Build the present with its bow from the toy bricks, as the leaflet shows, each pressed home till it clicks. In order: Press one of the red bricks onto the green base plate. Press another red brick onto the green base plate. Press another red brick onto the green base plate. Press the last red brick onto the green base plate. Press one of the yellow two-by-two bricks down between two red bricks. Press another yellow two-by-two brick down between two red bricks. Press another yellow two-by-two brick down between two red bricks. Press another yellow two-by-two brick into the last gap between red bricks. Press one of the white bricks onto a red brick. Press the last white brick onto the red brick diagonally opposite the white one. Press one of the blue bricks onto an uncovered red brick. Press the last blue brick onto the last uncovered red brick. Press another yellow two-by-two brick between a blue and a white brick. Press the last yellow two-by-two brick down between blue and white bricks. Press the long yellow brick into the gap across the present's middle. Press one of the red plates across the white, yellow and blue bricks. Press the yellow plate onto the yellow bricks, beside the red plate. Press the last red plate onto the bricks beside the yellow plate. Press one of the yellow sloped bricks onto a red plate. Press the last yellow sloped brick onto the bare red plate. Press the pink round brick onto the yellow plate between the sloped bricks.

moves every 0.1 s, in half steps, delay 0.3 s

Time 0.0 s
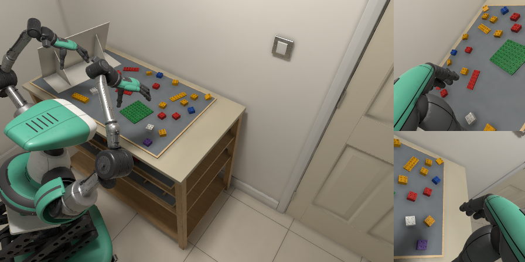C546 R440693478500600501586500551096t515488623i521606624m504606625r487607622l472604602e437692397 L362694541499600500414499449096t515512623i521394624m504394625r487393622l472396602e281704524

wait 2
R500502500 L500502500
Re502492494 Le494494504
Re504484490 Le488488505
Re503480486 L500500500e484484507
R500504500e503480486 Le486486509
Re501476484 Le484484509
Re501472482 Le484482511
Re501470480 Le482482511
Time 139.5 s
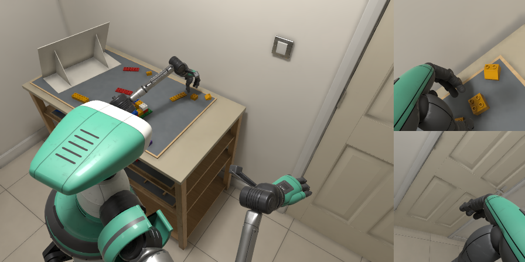C546 R567682362522596516578472556096t515488623i521606624m504606625r487607622l472604602e512690275 L501743562499600498441498419042t515482624i524425625m507425625r490459566l478461559e422713490

L500500502
hold
hold
hold
L498514500
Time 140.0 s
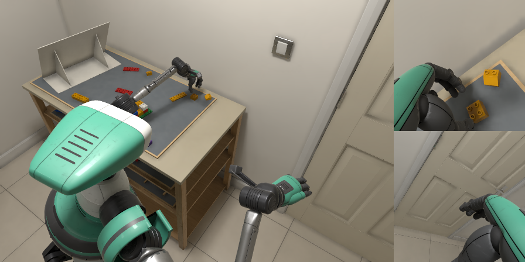C546 R567682362522596516578472556096t515488623i521606624m504606625r487607622l472604602e512690275 L503744563500600500442500419042t515482624i524425625m507425625r490459566l478461559e426711489

L500532502
L500546502
L500548502t500498500i500503500m500502500
L498540500t500495500i500505500m500505500
L500528500i500505500
L500514498t500496500i500505500m500504500
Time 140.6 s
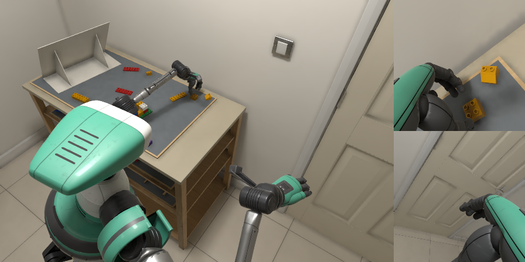C546 R567682362522596516578472556096t515488623i521606624m504606625r487607622l472604602e512690275 L503751564500600500442500419042t515482624i524425625m507425625r490459566l478461559e426715488

Lt500497500i500505500m500504500
L500498500t500497500i500505500m500504500
Lt500501500i500501500m500505500
Lt500499500i500501500m499500500
Lt501489498i499505499m499503499r500500499l501500499
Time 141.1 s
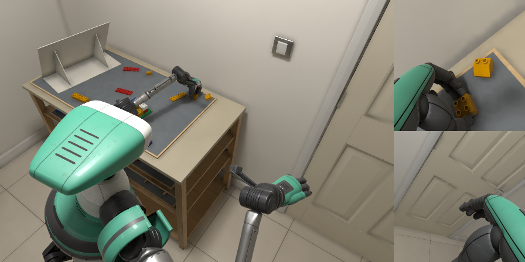C546 R567682362522596516578472556096t515488623i521606624m504606625r487607622l472604602e512690275 L503756564500600500442500419030t515477624i524432625m507431625r490459566l478461559e425716488

Lt502478495i499510497m500507497r500500497l501500497
Lt503474492i498513496m500511496
L500498500m500511495r500500497l501500497
L500492500t502475492i498515496m499513495r500500497
L500484500l500500498
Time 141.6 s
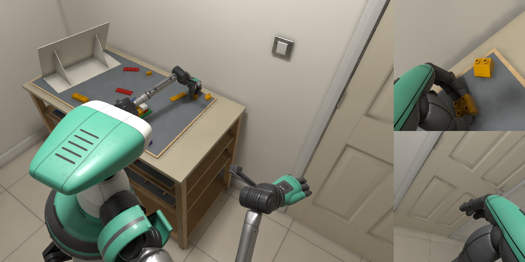C546 R567682362522596516578472556096t515488623i521606624m504606625r487607622l472604602e512690275 L503756564500600500442500419027t515475624i524434625m506433625r490459564l479461557e425716488

L498470500r500500497l500500498e496484506
L498458500
L494448498m500512496r500499497l500499498
L488446495
L471452487
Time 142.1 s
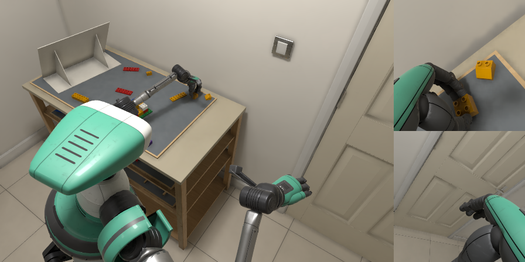C546 R567682362522596516578472556096t515488623i521606624m504606625r487607622l472604602e512690275 L503753564500600500442500419026t514475624i524434626m506434625r490460560l479460554e425715488

L453466478500502500500r499499499l500499499
L429482471
L412492464498504500500
L402496460498506500500t503475492r500499499l500499499
L400498456e372492498
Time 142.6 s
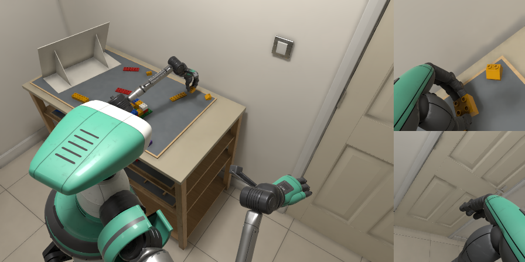C546 R567682362522596516578473556096t515488623i521606624m504606625r487607622l472604602e512690275 L495740560500600501441501419026t514475624i524434626m507433625r490458557l478459552e412715491

L400498456498504500500
L402498458498504500500
L418498466498504500500
L435498473498504500500
L447496476500504502500
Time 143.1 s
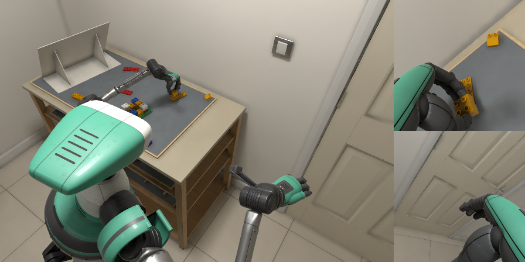C546 R567682362522596516578473556096t515488623i521606624m504606625r487607622l472604602e512690275 L472740551501600501439501421026t514475624i524434626m507433625r490457556l478458551e386714490

L447494472500504502500e446328466
L430494467500504500500e458326448
L410496464498502498500
L398498462498502498500
L398500460498504500500
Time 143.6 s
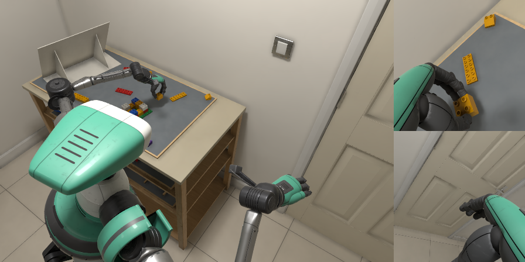C546 R567682362522596516578472556096t515488623i521606624m504606625r487607622l472604602e512690275 L453740542499600501435500424026t514475624i524434626m507433625r490457556l478458551e362676481

L404504462500504500500
L416508466500504500500
L437510473
L457512482
L476514491498502502500
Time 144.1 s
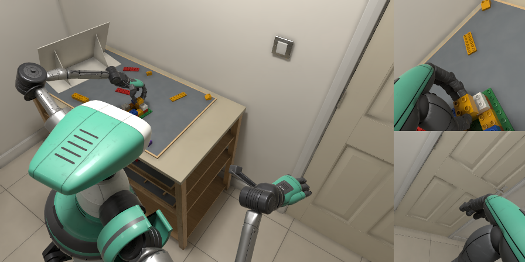C546 R567682362522596516578472556096t515488623i521606624m504606625r487607622l472604602e512690275 L431740532500600501433501426026t514475624i524434626m507433625r490457556l478458551e353660465

L490512496
hold
hold
hold
L498504500494498494500
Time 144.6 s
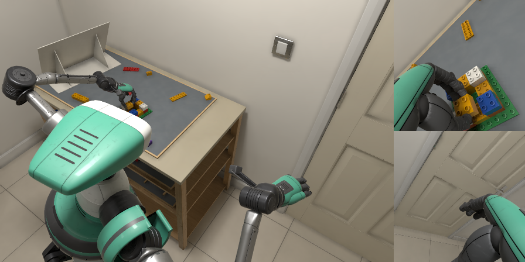C546 R567682362522596516578472556096t515488623i521606624m504606625r487607622l472604602e512690275 L420743528500600500432500427026t514475624i524434626m507433625r490457556l478458551e348658457

L496508502487496487500
L496508504487496487500
L496508502492498490500
L498508500496500494500
L500508500498500498500
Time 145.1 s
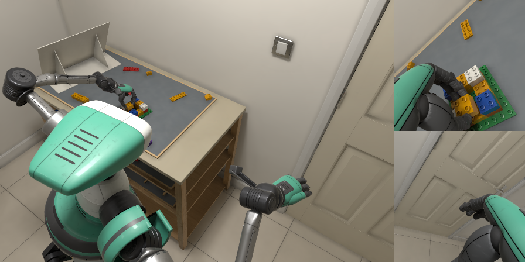C546 R567682362522596516578472556096t515488623i521606624m504606625r487607622l472604602e512690275 L420744528506600494433500426026t514475624i524434626m507433625r490457556l478458551e346662458

L500504502
L498504502
L500504500506500508500
L504506496513500513500
L504504496510500510500t504475492m499512495
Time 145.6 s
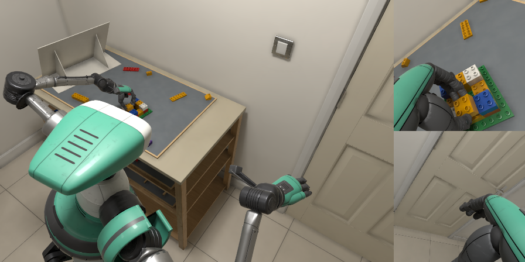C546 R567682362522596516578472556096t515488623i521606624m504606625r487607622l472604602e512690275 L420746528509599491433499425026t514475624i524434626m507433625r490457556l478458551e345664459

L502500498
hold
hold
L500504500
L502510500502500502500
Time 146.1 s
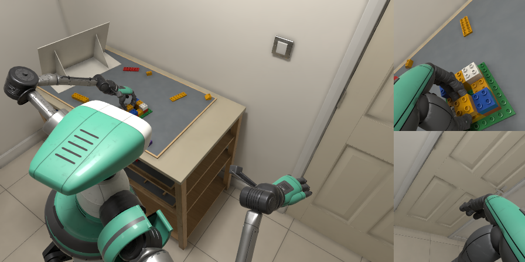C546 R567682362522596516578472556096t515488623i521606624m504606625r487607622l472604602e512690275 L420747528503600497434500425026t515475624i524434626m506434625r490457556l478458551e348659459

L502512500
L500510500
L500510500
L500510500
L500510498
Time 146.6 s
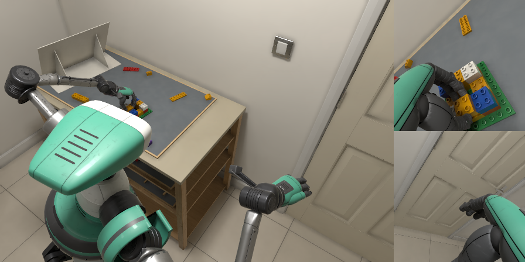C546 R567682362522596516578472556096t515488623i521606624m504606625r487607622l472604602e512690275 L420749528502600498434500425026t515475624i524434626m506434625r490457556l478458551e349659460

L498514500
L498518500
L498518500
L498514500
L498514500
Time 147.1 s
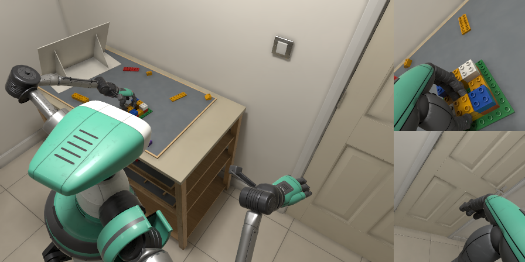C546 R567682361522596516578472556096t515488623i521606624m504606625r487607622l472604602e512690275 L420750528502600499434501425026t515475624i524434626m506434625r490457556l478458551e350659461

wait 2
L498508500t501487497i499507498m500506498
L498502500t500499500i500500501m500501500
Lt500501500i500499500m500499500
L498500498t500501500i500499500m500499500
L498492498t500501500i500498500m500498500
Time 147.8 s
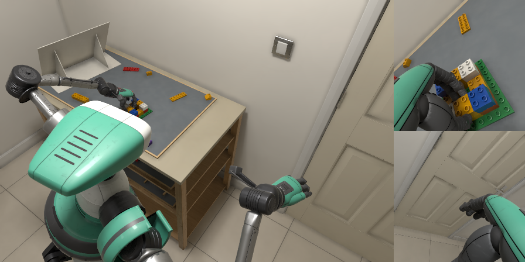C546 R567682361522596516578472556096t515488623i521606624m504606625r487607622l472604602e512690275 L420751528503600499434501425026t515475624i524434626m506434625r490457556l478458551e350659461

L500482500t500502500i500498500m500498500
L500466500t500505500i500493499m500494500r500500503l501502502
L500456500t500503500i500494499m500495500r500501504l500501502
L500460498t500501500i500496499r500503504l500501504
L500472498r500501505l500501503
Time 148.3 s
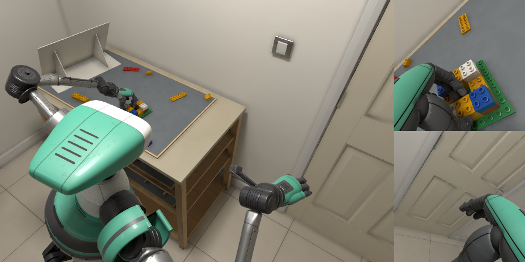C546 R567682362522596516578472556096t515488623i521606624m504606625r487607622l472604602e512690275 L420749528502600498434500425032t515478624i524431626m506431625r490457556l478458551e349659460

L500486500r500501505l501502504
Li500501500r500500504l501501503
Ll501501503
Lr500500502
Li500500501r500500501
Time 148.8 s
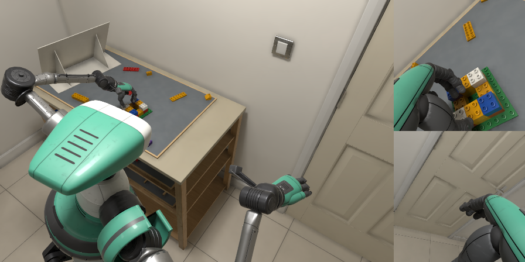C546 R567682362522596516578472556096t515488623i521606624m504606625r487607622l472604602e512690275 L420741528502600498434500425040t515481624i524426625m507426625r490460564l478461557e347658456

Lt500503501i499495502m499504498
Lt500513502i497485502m499517488
Lt500523500i495475499m499529468
Lt500526498i494475497m500523459
Lt500519497i494484497m501510466l500500501
Lt501510498m501502486
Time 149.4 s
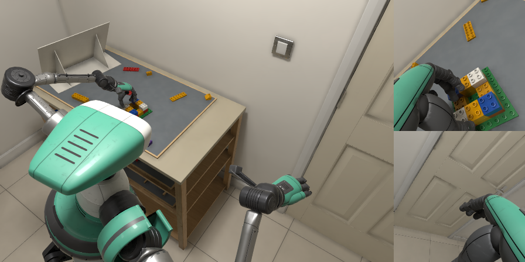C546 R567682362522596516578472556096t515488623i521606624m504606625r487607622l472604602e512690275 L420741528502600498434500425051t514494626i521410627m505446609r490460566l479461559e347658456

Lm500501494
Lm500500497
hold
hold
Lt499499500i500502501
